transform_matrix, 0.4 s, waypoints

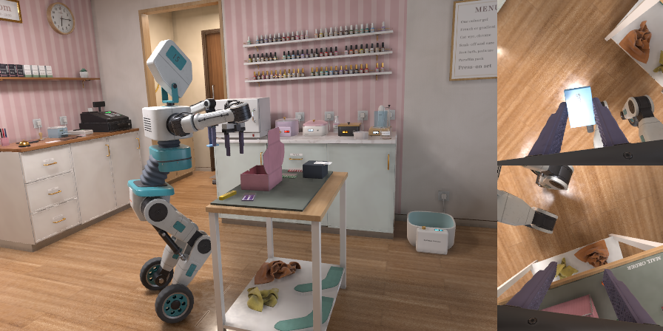R 364 -162 155, 0 0 -100, 98 22 0, 82. L 381 213 163, 0 0 -100, 0 -100 0, 44. Base. Camera -496 -2035 496, 44 88 -20, 89 -46 -5
right matrix: -0.221 0.975 -0.001 0.364 0.975 0.221 0.000 -0.162 0.000 -0.001 -1.000 0.155; gripper: 0.082
left matrix: 1.000 0.002 -0.003 0.381 0.002 -1.000 -0.001 0.213 -0.003 0.001 -1.000 0.163; gripper: 0.044
base: 0.000 0.000 0.000

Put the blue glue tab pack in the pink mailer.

right matrix: -0.221 0.975 -0.001 0.364 0.975 0.221 -0.001 -0.162 -0.001 -0.002 -1.000 0.155
left matrix: 1.000 0.002 0.000 0.381 0.002 -1.000 -0.001 0.213 0.000 0.001 -1.000 0.163; gripper: 0.042
base: 0.041 -0.005 -0.253
